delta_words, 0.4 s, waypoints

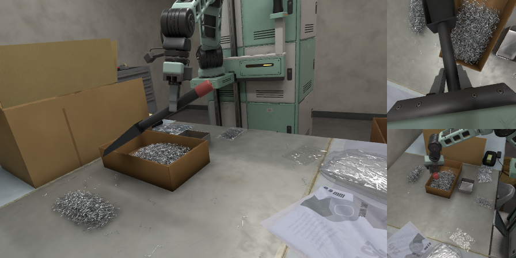R -76 158 665, -19 98 -10, 10 12 99, 28. Camera 394, -4 33 94, 99 13 0

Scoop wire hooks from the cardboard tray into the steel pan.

R left 20 up 5 away 40 tipaway 3 cw 25 tipright 6 close 27
